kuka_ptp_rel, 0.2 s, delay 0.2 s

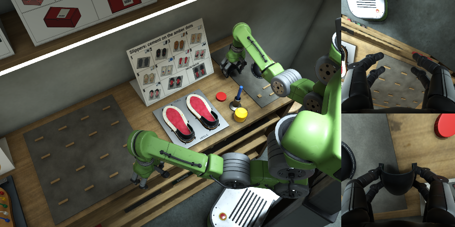R joints 21 -8 64 49 50 -135 -30, 491 -358 53, 0 0 -100, 52 86 0, 62, tips 19 -40 146, 18 39 147, -18 39 147, -18 -40 146. L joints 29 -19 96 40 107 163 -11, 435 388 186, 0 1 -100, 0 100 1, 62, tips 19 39 147, 18 -39 147, -18 -39 146, -18 39 147. Torso joints 740. Base. Camera 138 644 1192, 33 -43 -84, -80 -60 0

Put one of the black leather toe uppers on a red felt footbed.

R: PTP_REL {A1 0.37, A2 0.16, A3 -0.21, A4 -0.04, A5 0.08, A6 0.11, A7 -0.40}
R: GRIP(47.7)
L: PTP_REL {A1 -0.35, A2 -0.63, A3 0.62, A4 0.16, A5 -0.30, A6 0.18, A7 0.12}
L: GRIP(62.5)
SET_base({forward 16.9, left 45.2, turn_left -2.14})
